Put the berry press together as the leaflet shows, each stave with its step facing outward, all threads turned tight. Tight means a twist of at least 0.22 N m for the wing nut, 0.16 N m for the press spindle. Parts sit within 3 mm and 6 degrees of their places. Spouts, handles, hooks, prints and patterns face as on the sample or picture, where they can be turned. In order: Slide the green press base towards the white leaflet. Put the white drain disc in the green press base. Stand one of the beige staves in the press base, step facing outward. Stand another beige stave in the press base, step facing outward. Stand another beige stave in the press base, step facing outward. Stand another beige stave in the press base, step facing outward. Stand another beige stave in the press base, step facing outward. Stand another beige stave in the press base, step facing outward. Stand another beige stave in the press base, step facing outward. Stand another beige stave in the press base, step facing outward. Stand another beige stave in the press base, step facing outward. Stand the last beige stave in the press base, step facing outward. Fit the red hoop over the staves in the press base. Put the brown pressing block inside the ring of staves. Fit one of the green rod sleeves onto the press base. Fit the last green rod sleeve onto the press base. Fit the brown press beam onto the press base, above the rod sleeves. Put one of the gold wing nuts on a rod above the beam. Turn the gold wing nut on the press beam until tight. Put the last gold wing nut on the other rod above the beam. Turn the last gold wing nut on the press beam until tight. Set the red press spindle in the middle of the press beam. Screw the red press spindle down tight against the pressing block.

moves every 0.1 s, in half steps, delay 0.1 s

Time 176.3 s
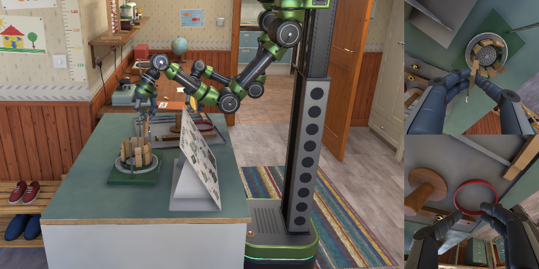C524 R493671740519595474577502564032t500475645i512524646m488523647e580646762 L439639621502600502417503444002t500512644i512492646m488492646e532626643

R530526580522532509500 L412524409
R529526578522532509500 L412542419500496497500
R529526578523532510500 L418560437
R529526578523534510500 L426576458
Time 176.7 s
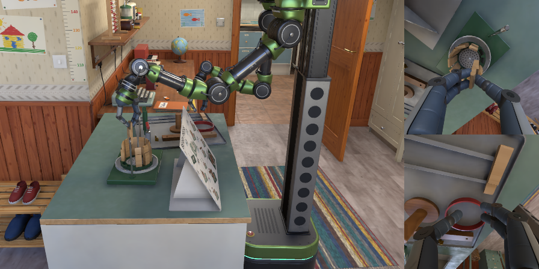C524 R498676755509598484589499546032t500475645i512524646m488523647e593646761 L422644604507600505419508441002t500512644i512492646m488492646e516608633

R529528578523534510500 L447582482498500501500
R526532575522532509500 L474578502
R524536565520528507500 L500568517
R519538548515520506500 L519558526
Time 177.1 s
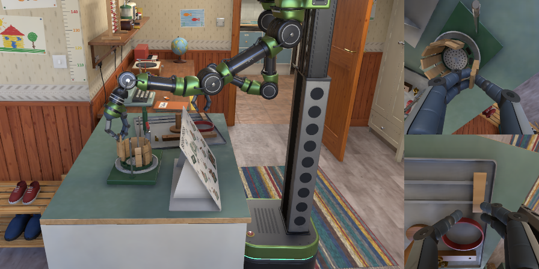C524 R501680766503600494595499531032t500475645i512524646m488523647e600646759 L414655601507600505420509441002t500512644i512492646m488492646e512600631

R514536532511514504500 L526544525
R508528517 L524530519t500475487m500520489
R503520508 L520518513
hold
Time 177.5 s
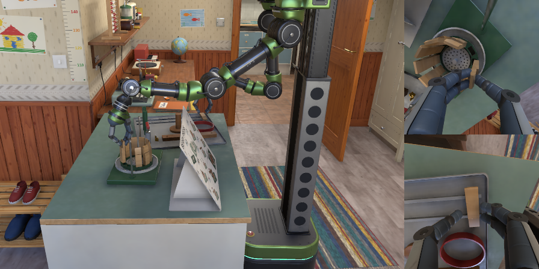C524 R503685771500600500597500523032t500475645i512524646m488523647e605646758 L417662605506600504419508441002t500512644i512492646m488492646e515606633

hold
L508500504
R504502502
hold
hold
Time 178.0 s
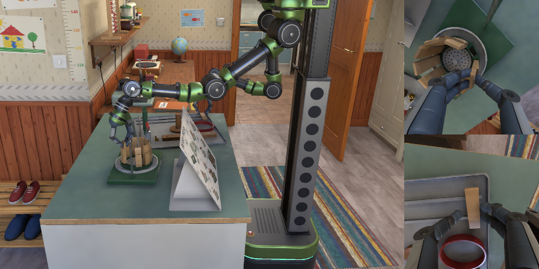C524 R503686771500600500597500523032t500475645i512524646m488523647e606646758 L418663605506600504419508441002t500512644i512492646m488492646e516607634

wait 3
L506496501
R501504504
L506496501
hold
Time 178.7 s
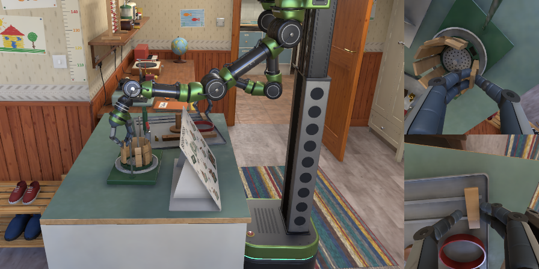C524 R503686771500600500597500523032t500475645i512524646m488523647e606646758 L418663605506600504419508441002t500512644i512492646m488492646e516607633

R501502502
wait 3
R504504502
R503508500 L507498502502500499500
R503512500 L507498502502498499500
